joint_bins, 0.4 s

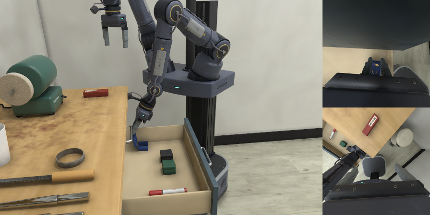R joints -32 23 -4 86 -16 81 32, 438 -80 476, 0 0 -100, 0 -100 0, 110. L joints -21 66 -15 109 -38 -17 5, 474 25 103, 33 -35 -88, -73 -68 0, 24. Torso joints 504. Camera 1185 796 647, -70 -59 -39, -63 77 -3

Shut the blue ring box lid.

128 128 128 128 128 128 128 255 129 152 126 110 136 110 125 55 128
